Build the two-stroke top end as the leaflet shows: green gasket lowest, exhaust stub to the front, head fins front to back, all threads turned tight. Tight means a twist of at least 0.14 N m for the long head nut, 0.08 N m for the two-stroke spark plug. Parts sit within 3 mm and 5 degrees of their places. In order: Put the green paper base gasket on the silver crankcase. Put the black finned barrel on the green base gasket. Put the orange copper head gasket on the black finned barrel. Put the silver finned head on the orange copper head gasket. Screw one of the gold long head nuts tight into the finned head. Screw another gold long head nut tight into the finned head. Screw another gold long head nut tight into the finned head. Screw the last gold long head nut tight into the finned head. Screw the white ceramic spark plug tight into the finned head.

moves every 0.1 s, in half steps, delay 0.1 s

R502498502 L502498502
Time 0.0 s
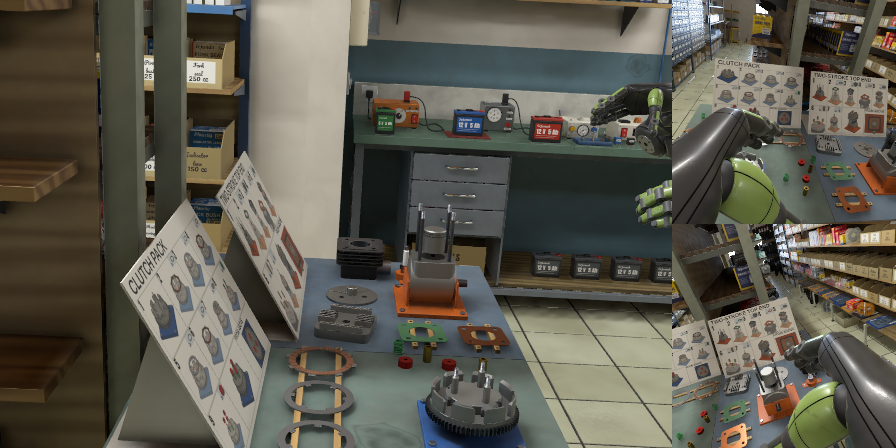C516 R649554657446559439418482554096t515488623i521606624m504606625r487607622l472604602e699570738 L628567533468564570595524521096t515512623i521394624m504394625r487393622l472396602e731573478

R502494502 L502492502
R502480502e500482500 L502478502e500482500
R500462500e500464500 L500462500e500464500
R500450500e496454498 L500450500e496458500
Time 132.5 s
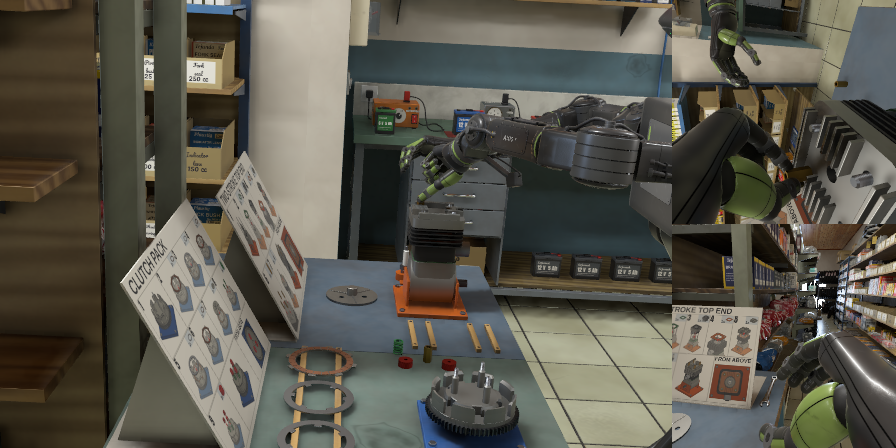C516 R557599727453562438414452517047t515516624i521578626m504578626r487578622l472580609e669567779 L551596655434574515478500402000t515462623i516442625m507456564r490459557l478459552e608555557

L502498492500538500500e496536506
L502498494500538500500e492536514
L502498494500538500500t505464480i510542473
L502498494500536502500
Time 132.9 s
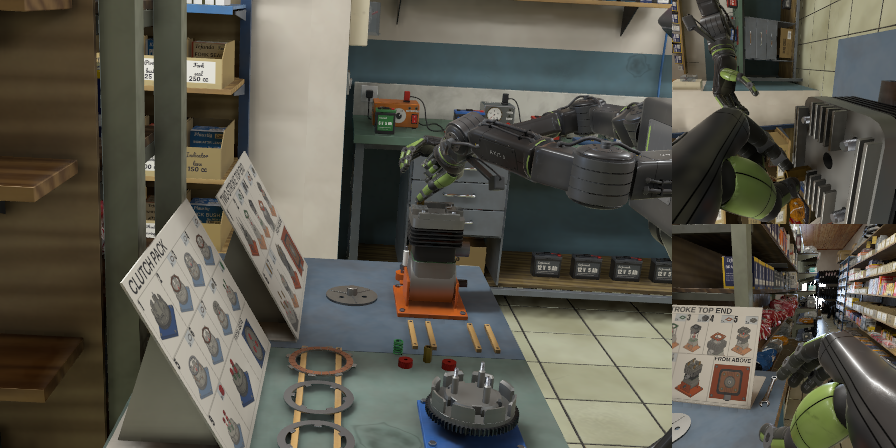C516 R556599727453562438414452517047t515516624i521578626m504578626r487578622l472580609e669567779 L551596655442574534450500414000t516462623i516441626m507455563r490458556l478459551e607562558

L502498494500536502500
L502498494500526500500
L504498496500512500500
hold
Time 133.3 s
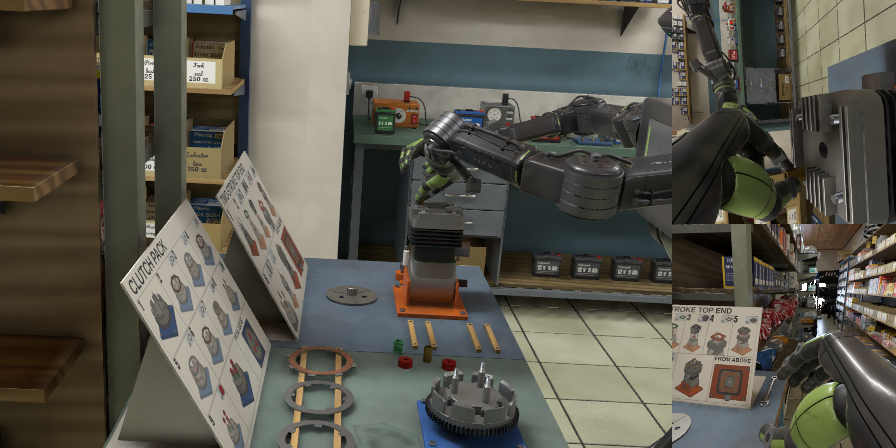C516 R556599727453562438414452517047t515516624i521578626m504578626r487578622l472580609e670567779 L550596654452574547431500428000t516462623i516441626m507455563r490458556l478459551e606567562

hold
L504498498500500500500
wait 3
Lt502472486i507534482
Lt500490497i502513496
Lt500501500i500499500
Lt500503500i499497500
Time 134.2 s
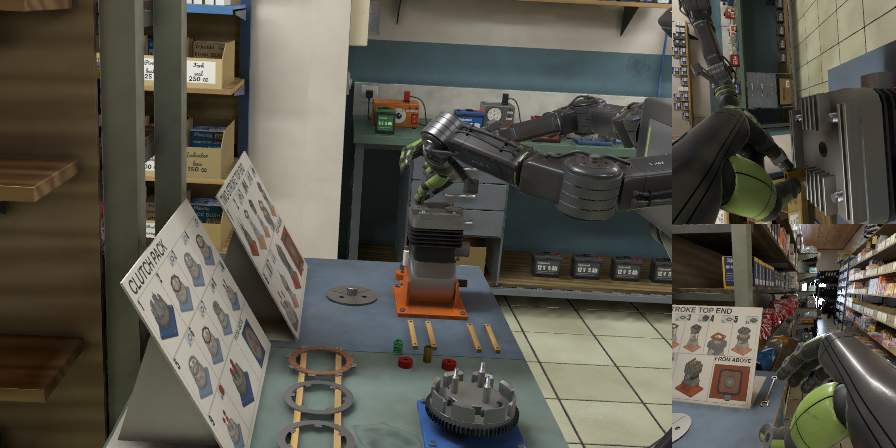C516 R557599727453562438414452517047t515516624i521578626m504578626r487578622l472580609e670567779 L551596654452574548430501429001t516463624i516441626m507455563r490458556l478459551e606567563

Lt500504499i499495499
Lt500508500i500493499m500501505r500500503l500500503
Li500495500m500501504r500501504l500501503
Lt499504501i500498500m499501507r500502507l501502506
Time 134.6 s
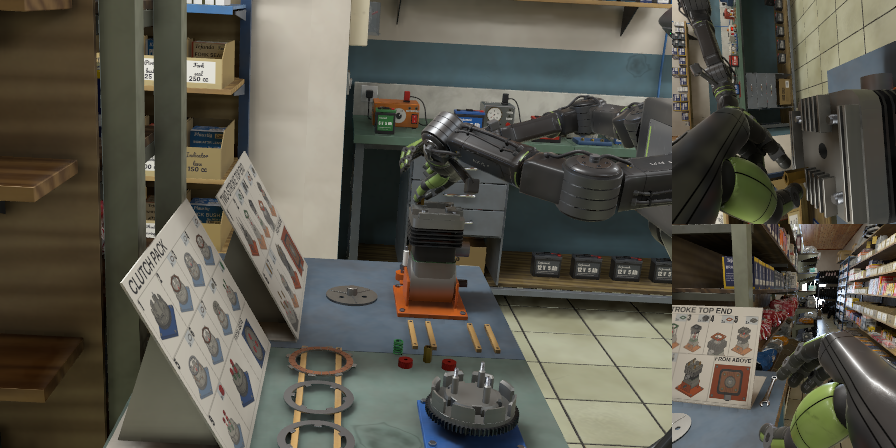C516 R557599727453562438414452517047t515516624i521578626m504578626r487578622l472580609e669567779 L551596655452574548429500429008t516468623i515435625m507455564r490458557l478459552e606567563

Lm499500504l500501503
Lm500499504r500501505l500500503
Lm500500502r500500502l500500502
Lm500500502r500500502
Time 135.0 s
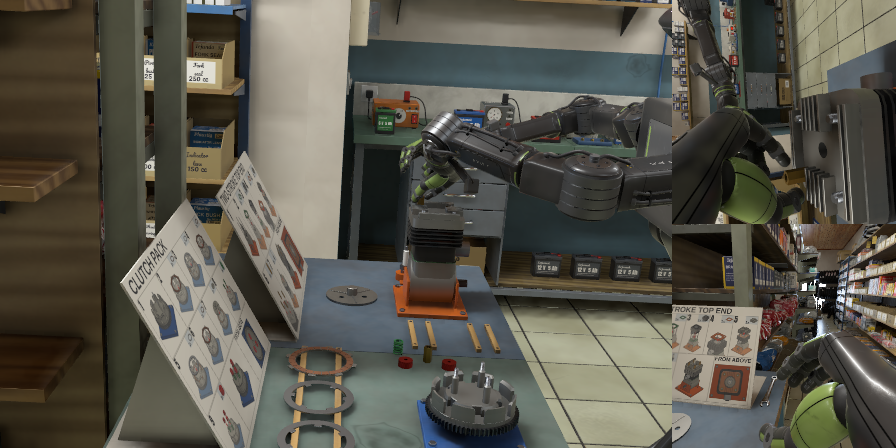C516 R557599727453562438414452517047t515516624i521578626m504578626r487578622l472580609e669567779 L551596655452574548430500429013t515473624i515433625m506456571r490460565l478460557e606567563

Lm500500502
Lm500500502l501500501
Lm500500502
L502496498500498500500
L504496498500490500500l500501501
L506498498500480500500
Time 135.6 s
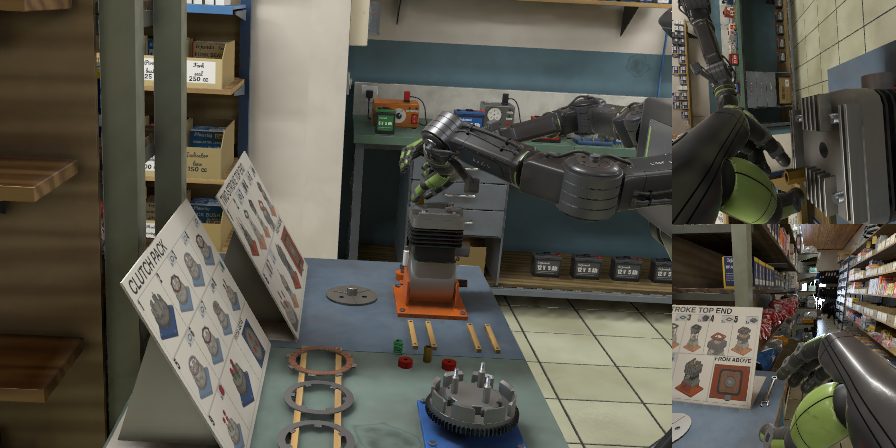C516 R557599727453562438414452517047t515516624i521578626m504578626r487578622l472580609e669567779 L550596655452574547431500428013t515472624i515433625m506456574r490460566l479460559e606567563

L506498500500470500500
L506498502498466500500
L506496502500464500500
L504498502500462500500e506460488
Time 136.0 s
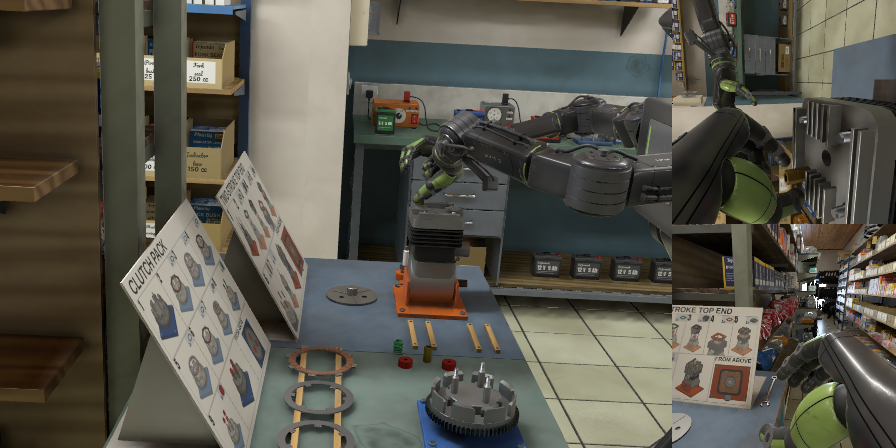C516 R557599727453562438414452517047t515516624i521578626m504578626r487578622l472580609e669567779 L551596655443574534448500414013t515472624i515433625m506456574r490460566l479461560e607564559

L504498502500462500500
L504498504500464500500
L506498502500464500500
L506498502500462500500e500452514
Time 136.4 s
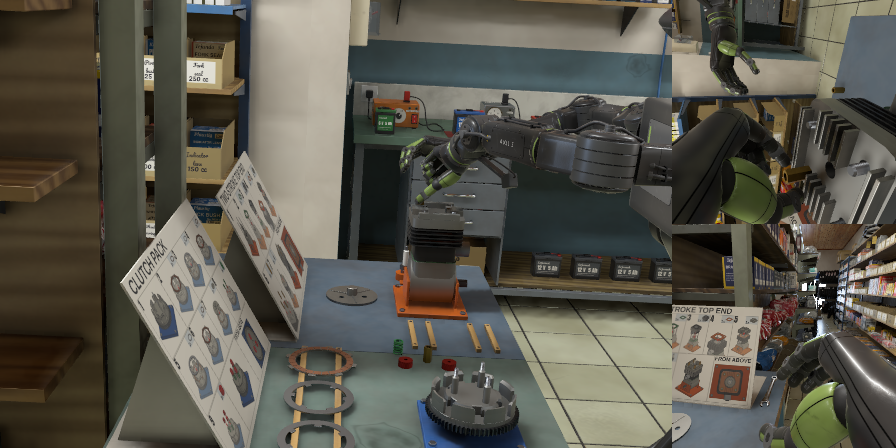C516 R557599727453562438414452517047t515516624i521578626m504578626r487578622l472580609e669567779 L551596655435574517473499404013t515472624i515433625m506456574r490460566l479461560e608555557

L504498504500462500500
L504496504500462500500
L502498502502462500500
L502498502502462500500
